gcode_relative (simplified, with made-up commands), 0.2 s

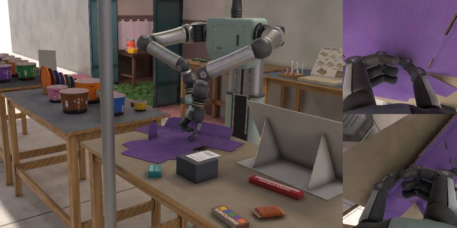R 426 -24 39, 24 29 -93, 58 72 37, 0, tips 0 -1 145, 23 11 108, 0 12 108, -23 11 108. L 589 71 19, 15 -12 -98, 0 99 -12, 0, tips 0 -1 144, 23 -11 108, 0 -11 108, -23 -11 108. Base. Camera 2153 1113 625, -78 -58 -25, -60 80 1

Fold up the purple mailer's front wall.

T1 G91 G1 X14.6 Y-10.2 Z14.9 A0.1 B0.2 C-4.9 S0.0
T2 G91 G1 X0.1 Y0.4 Z-0.1 A0.0 B0.0 C0.0 S11.9
